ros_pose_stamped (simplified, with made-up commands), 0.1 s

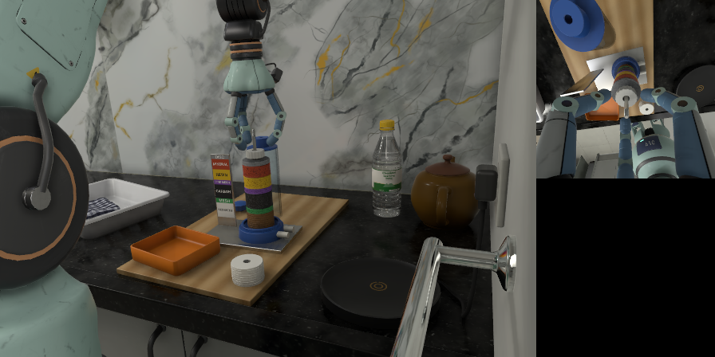R 524 -98 218, -1 0 -100, -85 -52 1, 49, tips 0 -32 147, 29 16 146, -29 16 146. Base. Camera -265 -252 369, 95 16 -28, 14 -99 -7
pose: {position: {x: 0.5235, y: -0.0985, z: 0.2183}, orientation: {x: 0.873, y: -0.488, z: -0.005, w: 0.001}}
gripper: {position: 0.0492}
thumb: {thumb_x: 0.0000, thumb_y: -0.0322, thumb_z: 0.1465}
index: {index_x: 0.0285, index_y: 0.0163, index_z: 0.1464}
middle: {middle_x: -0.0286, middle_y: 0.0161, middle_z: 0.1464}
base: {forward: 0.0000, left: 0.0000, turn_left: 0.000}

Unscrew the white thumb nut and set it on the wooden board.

pose: {position: {x: 0.5235, y: -0.0984, z: 0.2033}, orientation: {x: 0.775, y: -0.632, z: -0.005, w: 0.000}}
gripper: {position: 0.0490}
thumb: {thumb_x: 0.0000, thumb_y: -0.0326, thumb_z: 0.1469}
index: {index_x: 0.0276, index_y: 0.0163, index_z: 0.1464}
middle: {middle_x: -0.0276, middle_y: 0.0161, middle_z: 0.1464}
base: {forward: 0.0001, left: 0.0000, turn_left: 0.000}
